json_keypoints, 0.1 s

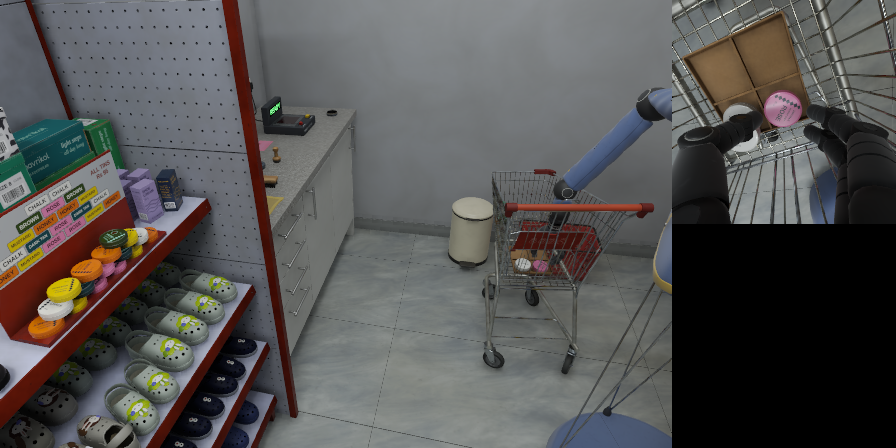R 546 -608 520, 10 -11 -99, -99 -14 -8, 56, tips 0 -40 177, 15 39 178, -15 39 178. Base. Camera 202 1270 1803, 54 -65 -53, -79 -61 -5
{"arm": {"points": [533.9, -594.2, 638.5, 583.1, -602.3, 523.0, 508.1, -612.8, 516.8], "thumb": [0.0, -39.8, 176.9], "index": [15.2, 38.7, 177.8], "middle": [-15.2, 38.6, 177.9]}, "base": [0.0, 0.0, 0.000]}

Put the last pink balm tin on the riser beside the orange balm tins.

{"arm": {"points": [534.8, -594.6, 632.9, 584.9, -602.5, 517.7, 509.8, -611.7, 510.7], "thumb": [0.0, -39.8, 177.2], "index": [15.2, 38.3, 178.6], "middle": [-15.2, 38.2, 178.6]}, "base": [-0.1, -0.1, 0.000]}
